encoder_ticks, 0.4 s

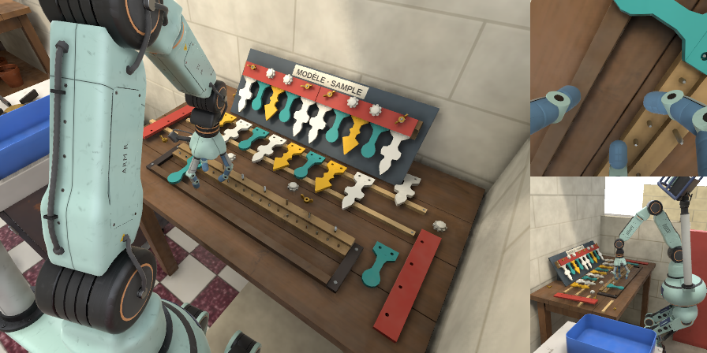R joints -13 15 119 5 40 19, 356 116 60, -10 8 -99, 98 -17 -11, 60, tips 0 -46 147, 30 17 147, -30 17 147. Torso joints 184. Base. Camera -109 -314 676, 62 33 -71, 46 -89 -2
1896,2224,3398,2110,2501,2263,60,0,-46,147,30,17,147,-30,17,147,184,0,0,2048

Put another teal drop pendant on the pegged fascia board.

2087,2181,3467,2120,2475,2065,36,0,-33,146,23,13,144,-23,13,144,184,0,0,2048
